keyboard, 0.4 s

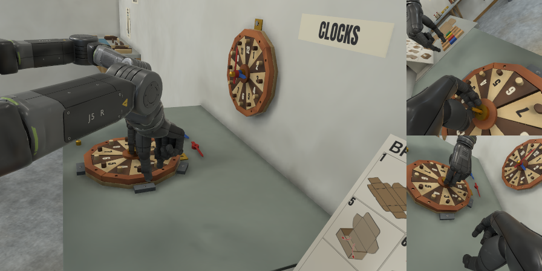R -82 331 594, 0 100 0, 31 0 95, 23, tips 15 20 125, 15 73 125, 7 43 74, -10 40 66, -21 39 60. L -170 404 833, 1 100 0, -26 1 97, 0, tips 6 -50 117, 24 -58 125, 6 -58 125, -10 -43 57, -22 -42 51. Base. Camera 455, 2 39 92, 100 -5 0

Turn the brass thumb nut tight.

R> a1 L> a2 w3 z40 thumb -1 32 6 index 1 -18 3 middle 0 -17 4 ring 0 2 6 little 0 0 5 B 0 0 0.1
